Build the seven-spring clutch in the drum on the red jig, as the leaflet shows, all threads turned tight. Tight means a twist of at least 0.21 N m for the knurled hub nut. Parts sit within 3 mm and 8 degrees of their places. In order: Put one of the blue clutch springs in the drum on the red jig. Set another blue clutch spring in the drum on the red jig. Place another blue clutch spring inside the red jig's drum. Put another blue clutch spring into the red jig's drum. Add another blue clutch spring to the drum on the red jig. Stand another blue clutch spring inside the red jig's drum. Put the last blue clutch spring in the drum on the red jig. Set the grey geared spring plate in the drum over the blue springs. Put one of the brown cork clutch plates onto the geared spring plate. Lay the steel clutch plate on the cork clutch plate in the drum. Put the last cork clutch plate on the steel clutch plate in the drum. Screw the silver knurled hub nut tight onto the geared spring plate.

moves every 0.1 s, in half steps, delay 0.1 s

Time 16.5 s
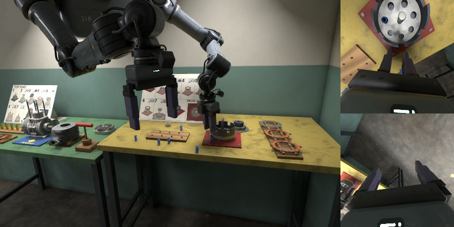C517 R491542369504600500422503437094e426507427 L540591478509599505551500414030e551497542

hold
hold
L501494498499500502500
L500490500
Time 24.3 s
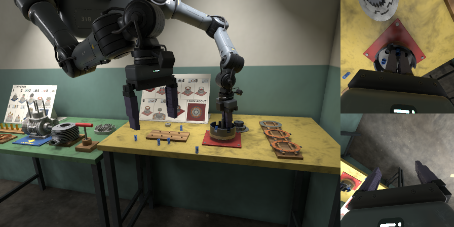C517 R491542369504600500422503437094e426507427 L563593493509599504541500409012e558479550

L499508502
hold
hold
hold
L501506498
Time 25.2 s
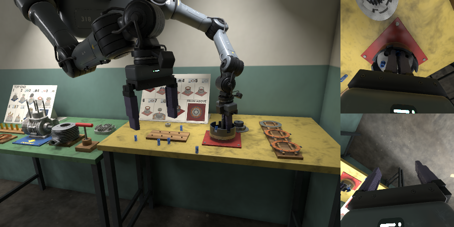C517 R491542369504600500422503437094e426507427 L563596493509599504541500409012e558481549

hold
hold
hold
hold
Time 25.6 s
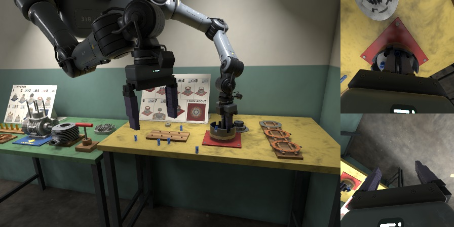C517 R491542369504600500422503437094e426507427 L563597493509599504541500409017e557482549

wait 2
L500476500
L499450502
L499428502501504498500
L495416503501508498513
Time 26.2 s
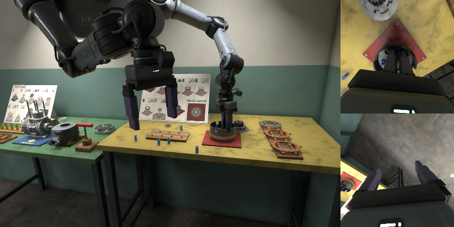C517 R491542369504600500422503437094e426507427 L563592493510599504541500409017e558479551

L485408508501512498500
L474408515500514497500
L452426527500516497500
L436446537503518497500
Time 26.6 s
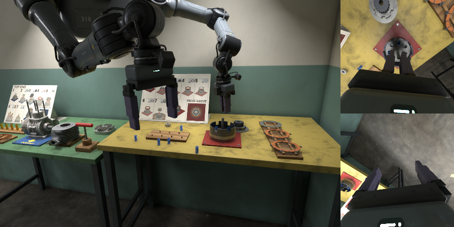C517 R491542369504600500422503437094e426507427 L560572494512599503533499406025e560468556

L421478542503518497500
L415504546501520496500
L414524547500520497500
L418536545501520498500
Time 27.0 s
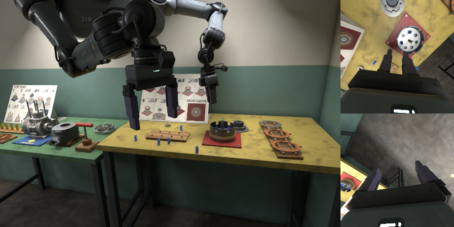C517 R491542369504600500422503437094e426507427 L544566503516599502519499402030e559461561

L422546541501520496500
L425552538501518496500
L426558539500518497500
L432562536500516497500
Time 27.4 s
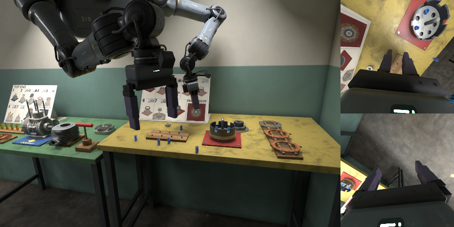C517 R491542369504600500422503437094e426507427 L526575512519598501505500400030e557467563

L443564532500514497500
L452562525500512497500
L473548516
L490534505
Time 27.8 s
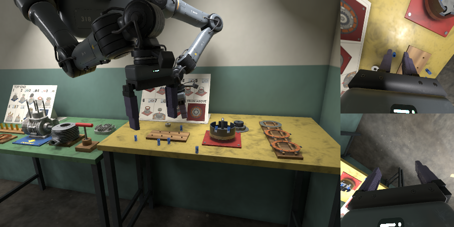C517 R491542369504600500422503437094e426507427 L513589520521598499494500400030e553477564

L500516500
L501504498500502500500
L500500500
hold
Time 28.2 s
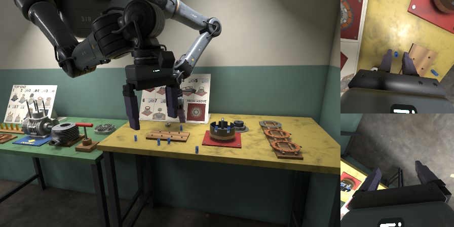C517 R491542369504600500422503437094e426507427 L512594520521598499492500400030e552480564

hold
L500520500
L499540502
L496542502
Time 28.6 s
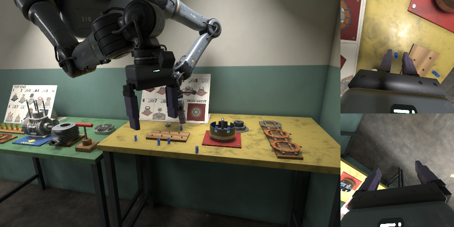C517 R491542369504600500422503437094e426507427 L512597520521598499492500400030e552481564

L497534500
L501520498
hold
hold
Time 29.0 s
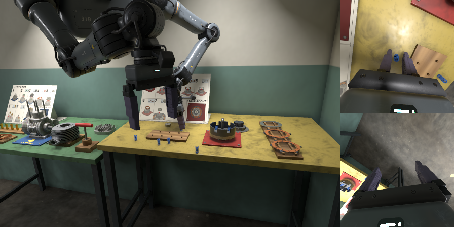C517 R491542369504600500422503437094e426507427 L512603520521598499492500400030e550486563

L500500500500500500470
L500500500
hold
hold
hold
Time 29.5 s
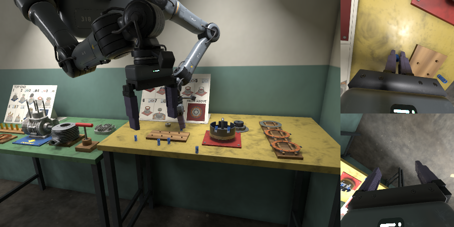C517 R491542369504600500422503437094e426507427 L512603520521598499492500400013e550486563

hold
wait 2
L507476495
L516454488499498502500
L540446469
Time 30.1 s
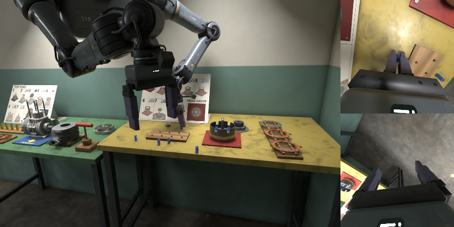C517 R491542369504600500422503437094e426507427 L512601520521598499492500400012e551485563

L560450452500498500500
L572456441
L578462441501496498500
L578468441
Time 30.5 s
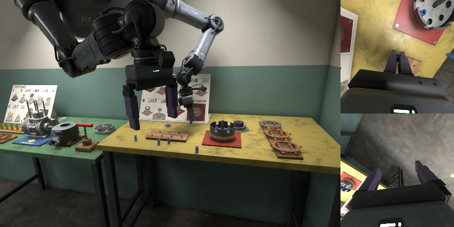C517 R491542369504600500422503437094e426507427 L526589509521598498494499400012e555477562

L578472438502496501500
L579480436502496501500
L577488439
L556508454500498500500e505512473
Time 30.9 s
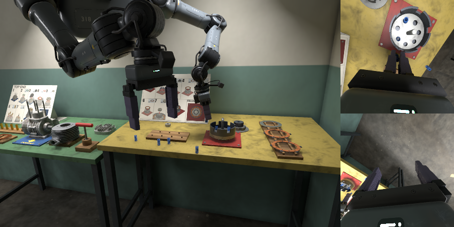C517 R491542369504600500422503437094e426507427 L543584496520598499497500400012e557477556

L533528471
L515536486
L504532498
hold
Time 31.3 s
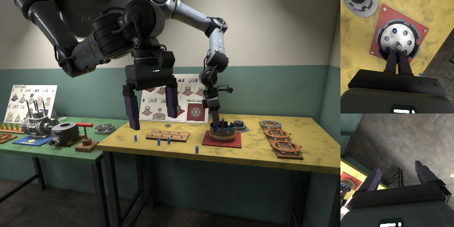C517 R491542369504600500422503437094e426507427 L550589490520598500498500400012e557481552

L500504500
hold
L500500500
hold
hold
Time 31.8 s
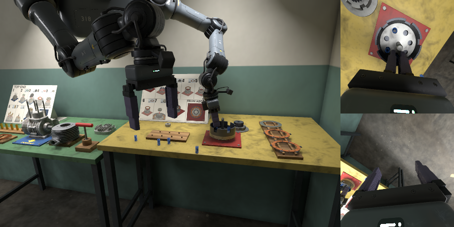C517 R491542369504600500422503437094e426507427 L550590490520598499497500400012e557482551

hold
L500508500
L502516501
L500518500
L500516500
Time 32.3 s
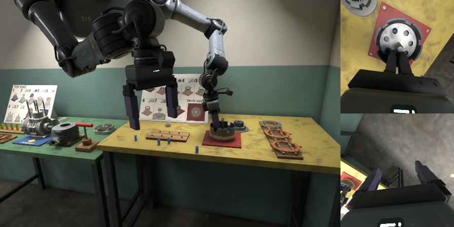C517 R491542369504600500422503437094e426507427 L550592490520598500497500400012e556482551

L500510500
L499506502
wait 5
L500504503
hold
L500504500
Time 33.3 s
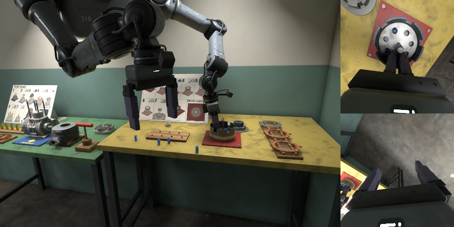C517 R491542369504600500422503437094e426507427 L550594490520598499497500400012e556483551

L498504499
hold
L497504500
L496504502
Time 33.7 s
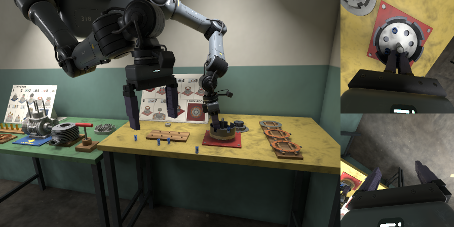C517 R491542369504600500422503437094e426507427 L550594490520598500497500400012e556483551

hold
L497504503500500500500
L496504505
L498504506
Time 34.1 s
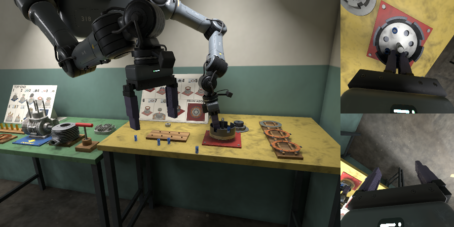C517 R491542369504600500422503437094e426507427 L550594490521598499498500400012e556483551

L499504504
L502502501
L500502500
L500504500
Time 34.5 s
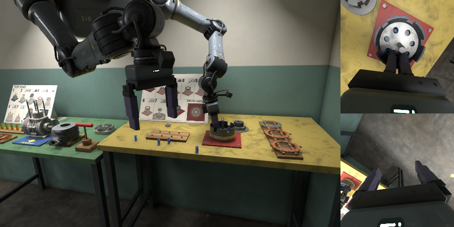C517 R491542369504600500422503437094e426507427 L550594491521598499497500400012e556483551

hold
L500504500
L500504500
L500504500
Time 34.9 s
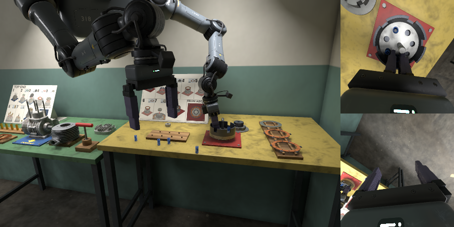C517 R491542369504600500422503437094e426507427 L550595491521598499497500400012e556484551

L500504500
L500504500
L500504500
L500504500
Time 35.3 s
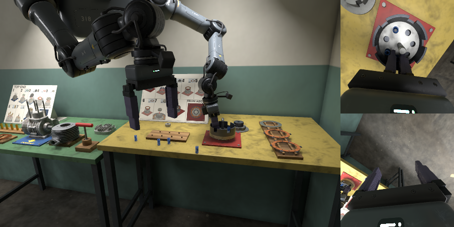C517 R491542369504600500422503437094e426507427 L550596490521598499497500400012e556484551

L500504500
L502506501499500502500
hold
L500504500
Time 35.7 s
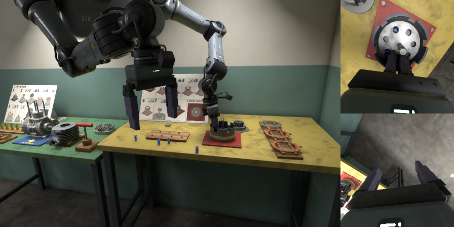C517 R491542369504600500422503437094e426507427 L550597491520598499497499400012e556485551

L500504500
L500506500
hold
hold
L500504500
hold
L499504502
L500500500
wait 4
L500500500500500500510
